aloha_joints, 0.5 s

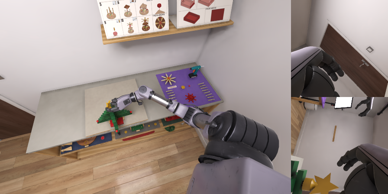R joints 4 30 95 100 -49 -135, 568 -272 320, 90 20 -39, -11 96 26, 80, tips 15 2 125, 25 96 126, 5 97 125, -11 40 66, -27 38 59. L joints -14 9 135 0 -40 0, 478 295 445, 69 8 -72, -73 12 -67, 42, tips 15 -18 124, 23 -76 125, 5 -75 125, -13 -76 122, -34 -76 109. Torso joints 745. Base. Head -60 58. Camera 194 -60 994, 27 -46 -84, -87 -50 0
[-0.248, 0.150, 2.351, -0.002, -0.705, 0.003, 0.44, 0.015, -0.018, 0.124, 0.023, -0.076, 0.125, 0.005, -0.075, 0.125, -0.013, -0.076, 0.122, -0.034, -0.076, 0.109, 0.070, 0.517, 1.658, 1.752, -0.855, -2.348, 0.83, 0.015, 0.002, 0.125, 0.025, 0.096, 0.126, 0.005, 0.097, 0.125, -0.011, 0.040, 0.066, -0.027, 0.038, 0.059, 0.745, 0.000, 0.000, 0.000, -1.051, 1.006]

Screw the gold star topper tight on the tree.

[-0.248, 0.150, 2.351, -0.002, -0.705, 0.002, 0.44, 0.015, -0.018, 0.124, 0.023, -0.075, 0.125, 0.005, -0.075, 0.125, -0.014, -0.076, 0.122, -0.034, -0.076, 0.109, 0.054, 0.408, 1.866, 1.185, -0.797, -1.585, 0.43, 0.015, 0.022, 0.125, 0.023, 0.077, 0.126, 0.005, 0.075, 0.125, -0.011, 0.040, 0.066, -0.027, 0.038, 0.059, 0.745, 0.000, 0.000, 0.000, -1.051, 1.006]
